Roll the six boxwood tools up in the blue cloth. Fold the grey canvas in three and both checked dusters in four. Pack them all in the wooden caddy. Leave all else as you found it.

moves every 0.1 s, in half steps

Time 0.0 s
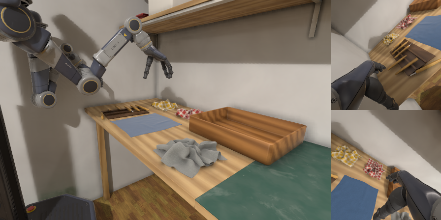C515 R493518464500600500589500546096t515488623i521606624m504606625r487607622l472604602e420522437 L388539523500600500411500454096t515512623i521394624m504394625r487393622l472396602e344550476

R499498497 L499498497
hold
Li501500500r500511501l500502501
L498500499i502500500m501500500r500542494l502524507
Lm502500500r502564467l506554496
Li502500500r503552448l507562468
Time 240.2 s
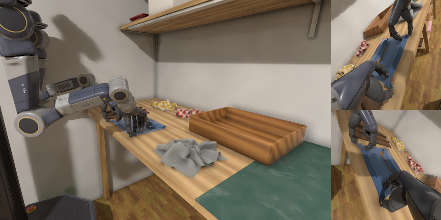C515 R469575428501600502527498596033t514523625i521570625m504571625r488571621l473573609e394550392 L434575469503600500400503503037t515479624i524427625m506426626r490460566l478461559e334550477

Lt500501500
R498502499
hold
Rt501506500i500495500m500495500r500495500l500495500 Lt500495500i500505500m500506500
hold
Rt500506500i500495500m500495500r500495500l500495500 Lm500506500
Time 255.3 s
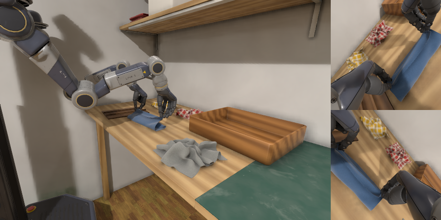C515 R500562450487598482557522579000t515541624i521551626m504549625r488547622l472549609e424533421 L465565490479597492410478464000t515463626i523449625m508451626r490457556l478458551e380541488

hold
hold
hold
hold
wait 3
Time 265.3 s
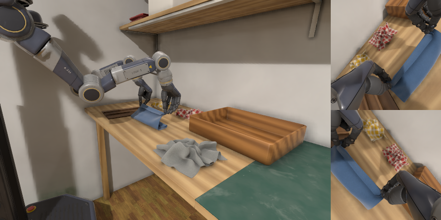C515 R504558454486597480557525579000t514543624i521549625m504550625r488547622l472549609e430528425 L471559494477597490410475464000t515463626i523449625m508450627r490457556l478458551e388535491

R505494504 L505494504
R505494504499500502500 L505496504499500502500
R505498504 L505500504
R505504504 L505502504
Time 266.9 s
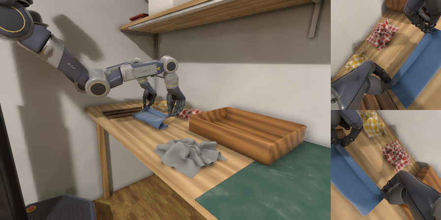C515 R510562457482595475555531577000t514543624i521549625m504550625r488547622l472549609e436522426 L476564498471595488412469464000t515463626i523449625m508450627r490457556l478458551e393531492

hold
hold
hold
hold
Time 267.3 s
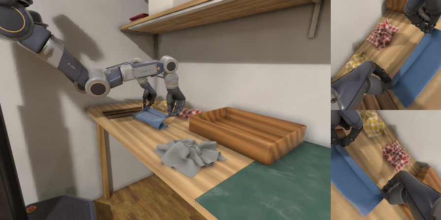C515 R510562457482595475555531577000t514543624i521549625m504550625r488547622l472549609e436522426 L476564498472595488412469464000t515463626i523449625m508450627r490457556l478458551e393531492

hold
hold
hold
hold
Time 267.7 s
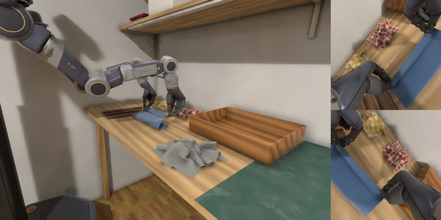C515 R510562457482595475555531577000t514543624i521549625m504550625r488547622l472549609e436522426 L476564498472595488412469464000t515463626i523449625m508450627r490457556l478458551e393531492

hold
hold
hold
hold
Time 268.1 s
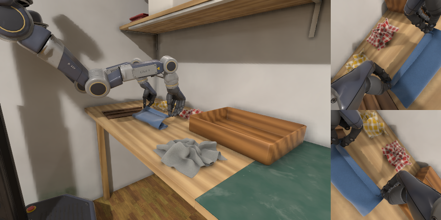C515 R510562457482595475555531577000t514543624i521549625m504550625r488547622l472549609e436522426 L476564498472595488412469464000t515463626i523449625m508450627r490457556l478458551e393531492

hold
hold
hold
hold
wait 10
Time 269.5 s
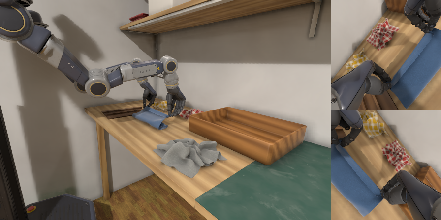C515 R510562457482595475555531577000t514543624i521549625m504550625r488547622l472549609e436522426 L476564498472595488412469464000t515463626i523449625m508450627r490457556l478458551e393531492

hold
hold
hold
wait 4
R498506499504502495500 L498506499503500495500
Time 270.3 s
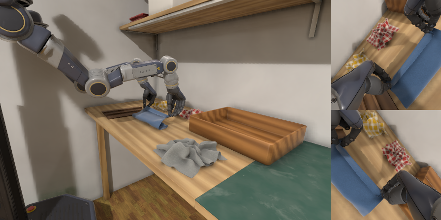C515 R510562457482595476556530577000t514543624i521549625m504550625r488547622l472549609e436522426 L476564498472595488412470464000t515463626i523449625m508450627r490457556l478458551e393531492

R500512500508502493500 L497512501504500491500
R500516500511502492500 L497516501506500487500
R500518500513502491500 L497516501506500483500
R498520499514500489500 L497518501506500483500
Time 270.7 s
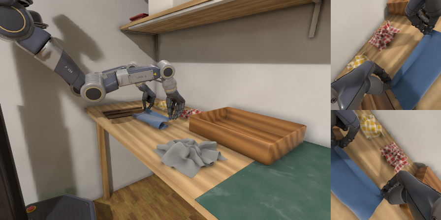C515 R510567458488598484558520579000t514543624i521549625m504550625r488547622l472549609e432527424 L476568499482598493409481463000t515463626i523449625m508450627r490457556l478458551e388536491

R498518499514502489500 L498516499507500486500
R499516497513504491500 L496514498506498487500
R497514496511502492500 L493514497504498487500
R494514495511502492500 L493514497504498487500
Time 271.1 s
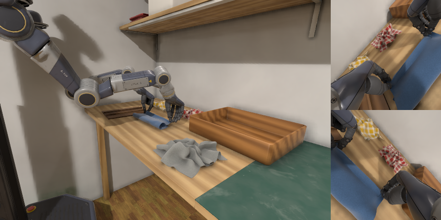C515 R510571458495600494561508579000t514543624i521549625m504550625r488547622l472549609e427532422 L476571498493600497408492462000t515463626i523449625m508451626r490457556l478458551e381540490

R492514494511504492500 L493512497506498487500
R494514495511504492500 L492510494506498487500
R494512495509504491500 L492510494505498489500
R494508495508504493500 L493508497503498493500
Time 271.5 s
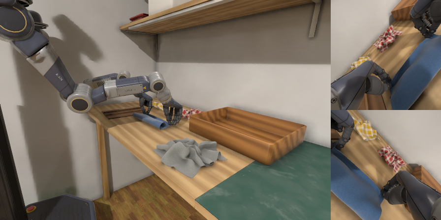C515 R509574457501600501563499577000t514543624i521549625m504550625r488547622l472549609e421536419 L475574498501600501408501460000t515463626i523449625m508451626r490457556l478458551e375543488

R495506497504504495500 L495506497501498494500
R496504498 L496502498502498496500
hold
hold
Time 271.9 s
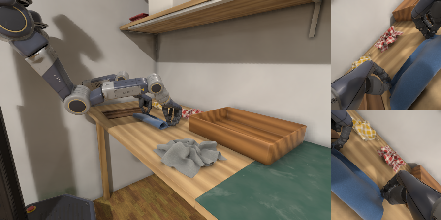C515 R509574457502600502564497577000t514543624i521549625m504551625r488547622l472549609e419538418 L475574497503600502409503459000t515463626i523449625m508451626r490457556l478458551e373544487

hold
hold
hold
hold
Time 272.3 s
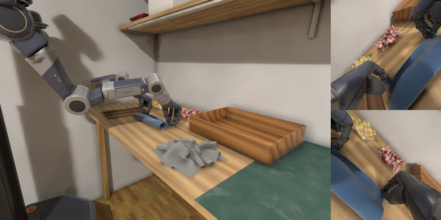C515 R509574457502600502564497577000t514543624i521549625m504551625r488547622l472549609e419538418 L475574497503600502409503459000t515463626i523449625m508451626r490457556l478458551e373544487

hold
hold
hold
hold
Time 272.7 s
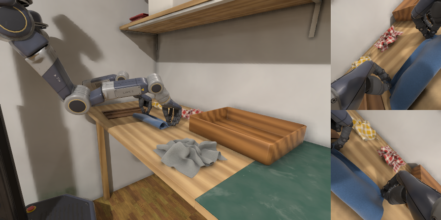C515 R509574457502600502564497577000t514543624i521549625m504551625r488547622l472549609e419538418 L475574497503600501409503459000t515463626i523449625m508451626r490457556l478458551e373544487

hold
hold
hold
hold
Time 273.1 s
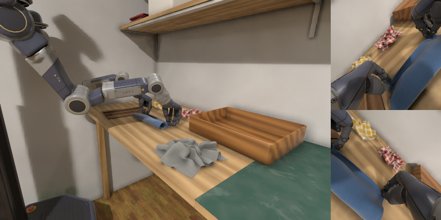C515 R509574457502600502564497577000t514543624i521549625m504551625r488547622l472549609e419538418 L475574497503600501409503459000t515463626i523449625m508451626r490457556l478458551e373544487

hold
hold
hold
hold
hold
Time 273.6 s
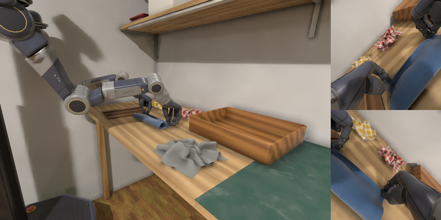C515 R509574457502600502564497577000t514543624i521549625m504551625r488547622l472549609e419538418 L475574497503600501409503459000t515463626i523449625m508451626r490457556l478458551e373544487

hold
hold
hold
hold
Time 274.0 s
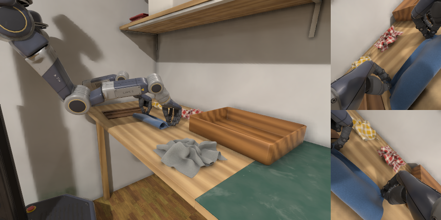C515 R509574457502600502564497577000t514543624i521549625m504551625r488547622l472549609e419538418 L475574497503600501409503459000t515463626i523449625m508451626r490457556l478458551e373544487

hold
hold
hold
hold
